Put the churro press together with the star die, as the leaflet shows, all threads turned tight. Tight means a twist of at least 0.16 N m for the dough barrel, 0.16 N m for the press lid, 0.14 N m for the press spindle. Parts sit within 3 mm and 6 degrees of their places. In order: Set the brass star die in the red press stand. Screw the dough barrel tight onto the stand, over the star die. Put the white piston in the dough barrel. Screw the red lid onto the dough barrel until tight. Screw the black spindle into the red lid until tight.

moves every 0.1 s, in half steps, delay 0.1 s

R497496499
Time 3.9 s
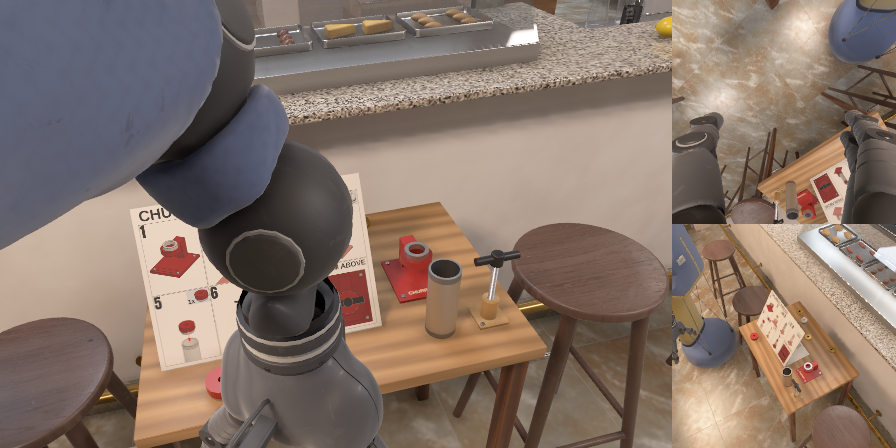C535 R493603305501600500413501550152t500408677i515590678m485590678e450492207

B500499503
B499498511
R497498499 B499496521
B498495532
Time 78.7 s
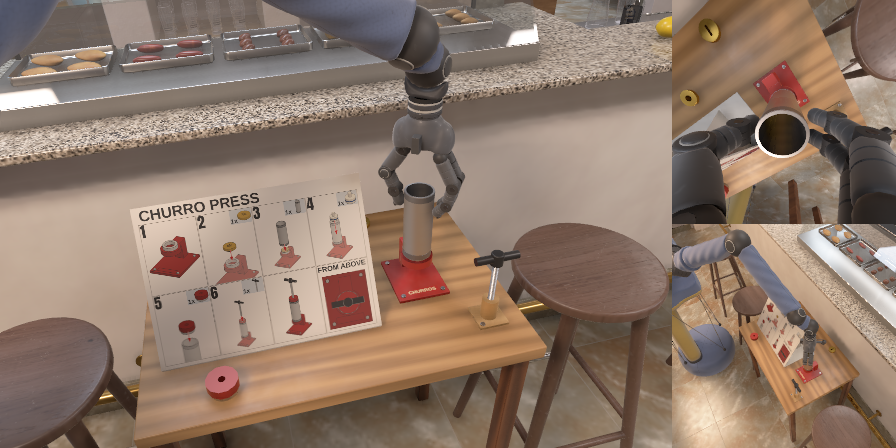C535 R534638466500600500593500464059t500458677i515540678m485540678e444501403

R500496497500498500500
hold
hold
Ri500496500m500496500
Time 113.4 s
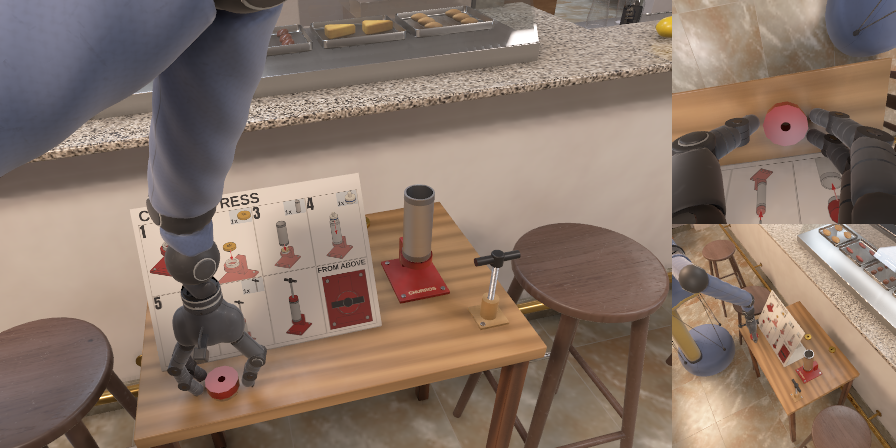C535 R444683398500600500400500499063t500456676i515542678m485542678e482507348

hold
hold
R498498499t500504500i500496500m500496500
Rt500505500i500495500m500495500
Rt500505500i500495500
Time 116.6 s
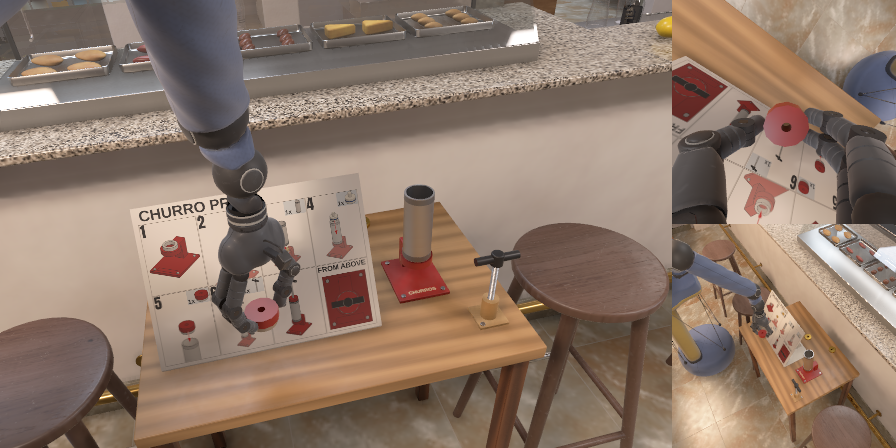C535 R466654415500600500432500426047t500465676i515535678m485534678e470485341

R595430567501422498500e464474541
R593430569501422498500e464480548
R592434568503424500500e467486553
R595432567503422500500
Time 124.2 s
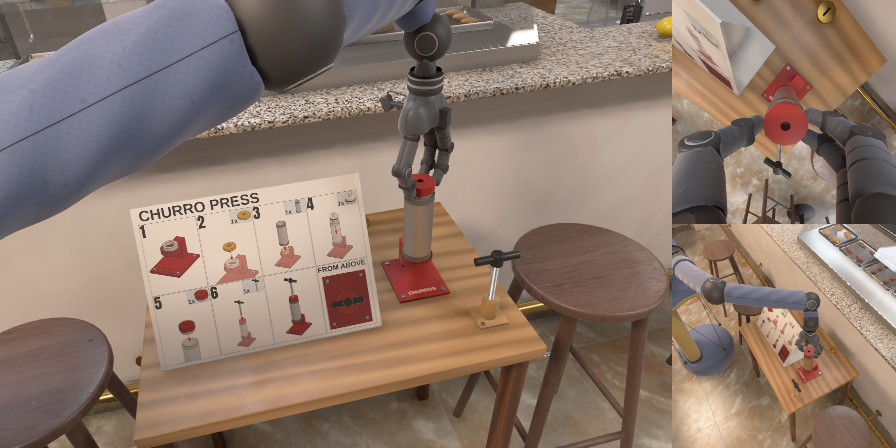C535 R535627464501600500562500578047t500464677i515534678m485533678e485528366

R497490498502486501500t500498500i500502500m500502500e485484519
R496490495500476500500t500497500i500503500m500503500e483482522
R498496496500460500500t500497500i500504500m500504500e482484524
R500500497500430500500
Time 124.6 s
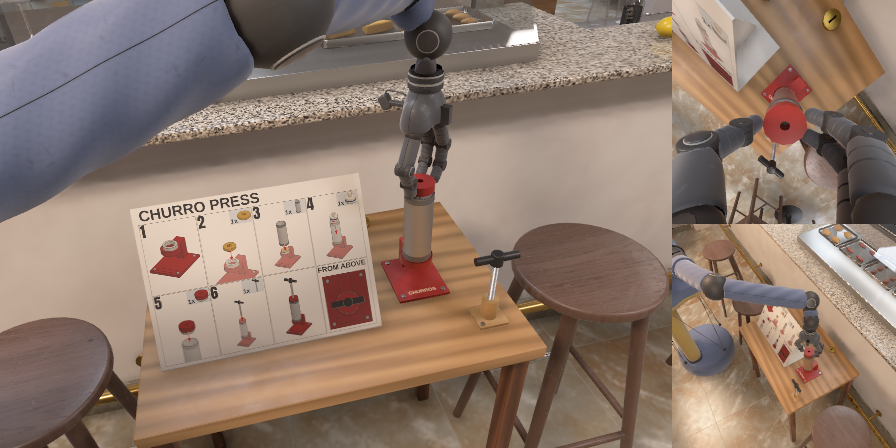C535 R535626464500600500553500585052t500461677i515536678m485535678e482522367

R501502496502406501500i500503500m500503500
R500500497502394501500
R500500497502392501500
R498498496501392498500e470468530
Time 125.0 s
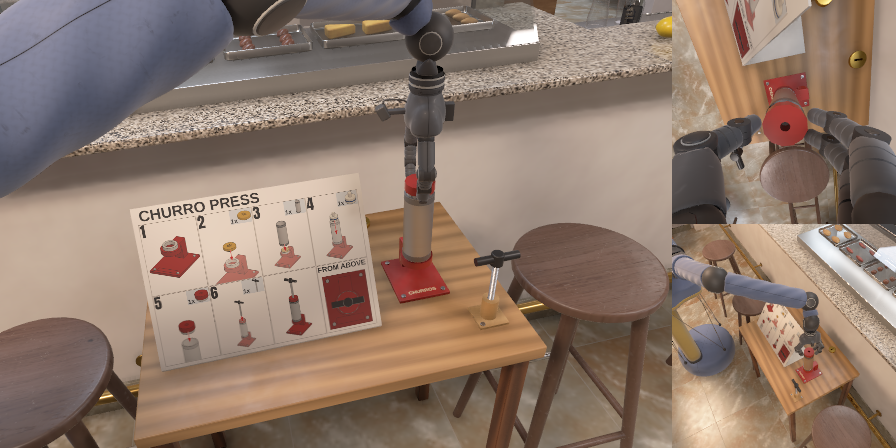C535 R535627465500600500492500600058t500459677i515540678m485539678e478515369

R498496496503392500500
R498494496502392501500m500501501
R501496496502392501500
R500496497503392500500
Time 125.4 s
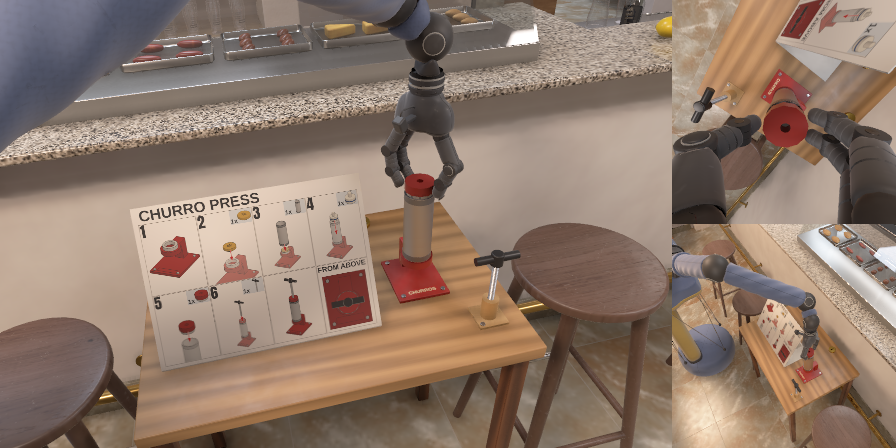C535 R535627465500600500416500554059t500459677i515540678m485540678e469504374

R500496497503392500500
R498496496502392501500
R498496496502392501500
R500496497503394500500e468490536
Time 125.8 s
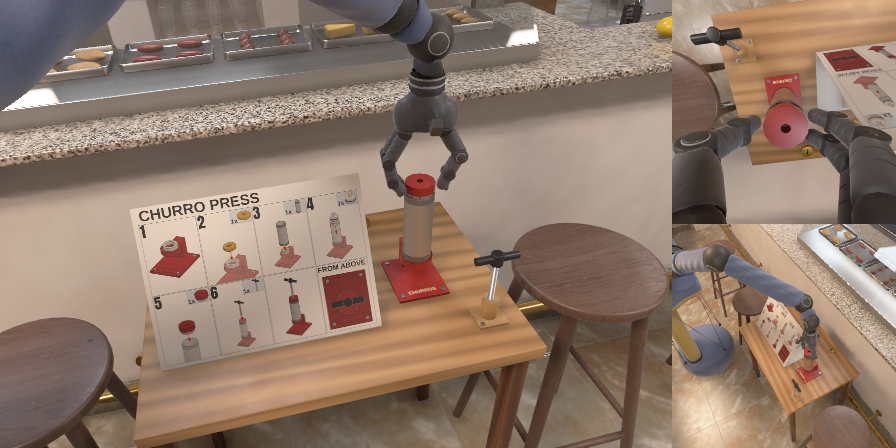C535 R535627465500600500401500486059t500459677i515540678m485540678e464499378

R500496497503392500500
R497494498503392500500
R497494498502394501500
R498494496502394501500
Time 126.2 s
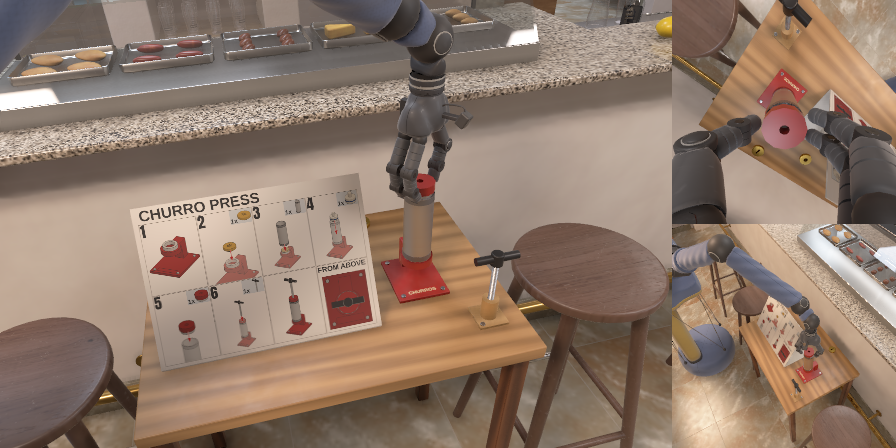C535 R535627465500600500442500419059t500459677i515540678m485540678e456494384

R498498496502392501500
R498496496502392501500
R498496496502392501500
R498494496502394501500
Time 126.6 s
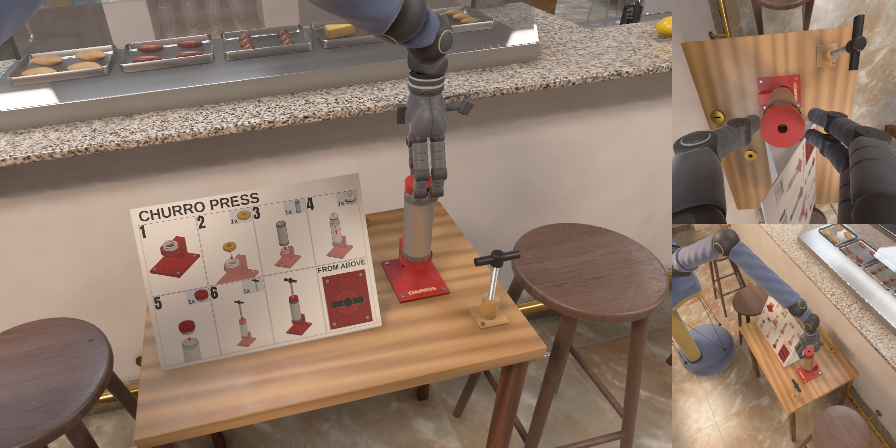C535 R535627465500600499519499402059t500458677i515540678m485540678e449493391

R498496496503396502500
R498496496503410502500
R499496494502430501500
R499496494500462500500
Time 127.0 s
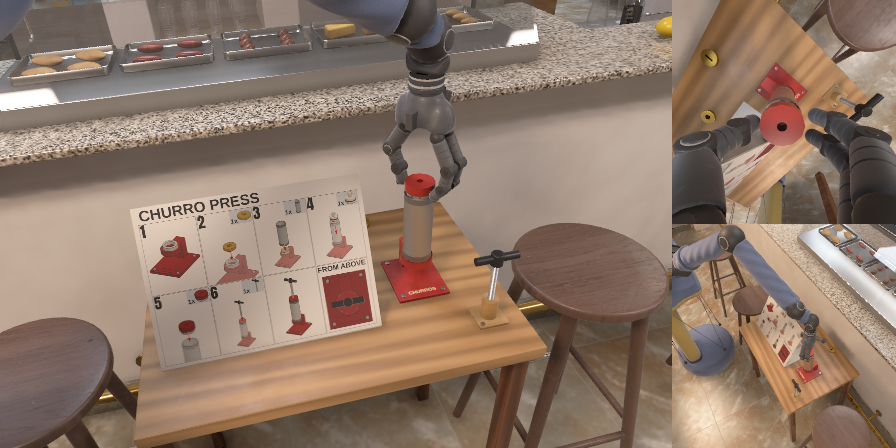C535 R535627465500600500581500441060t500458677i515540678m485540678e444495398

R500496497500488500500
hold
hold
Rt500505500i500496500m500495500
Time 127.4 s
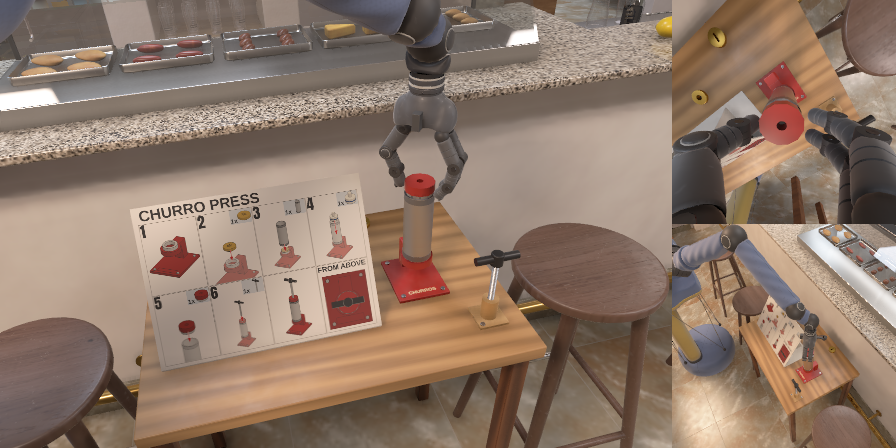C535 R535627465500600500590500456059t500458677i515540678m485540678e442495400

Rt500501500i500495500m500494500
Ri500495500m500494500
Ri500495500m500494500
Ri500495500m500494500
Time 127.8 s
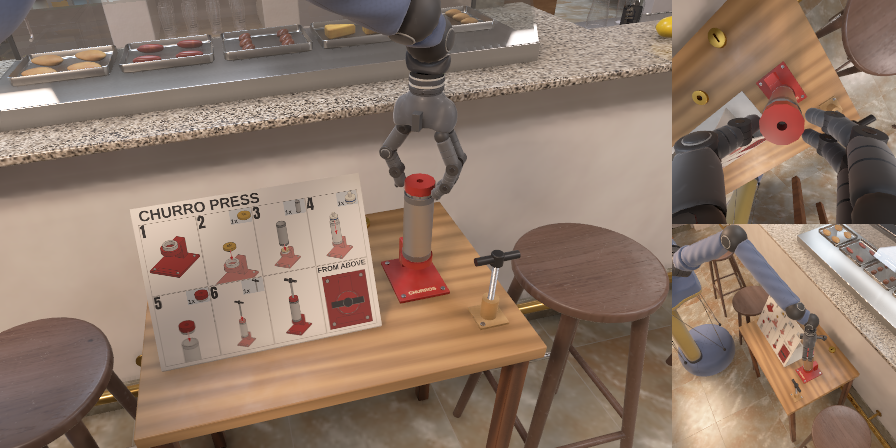C535 R535627465500600500590500456053t500459677i515536678m485534679e443495400

Ri500495500m500494500
Ri500495500m500494500
Ri500495500m500494500
R497496498t500503499i500499499m500498499
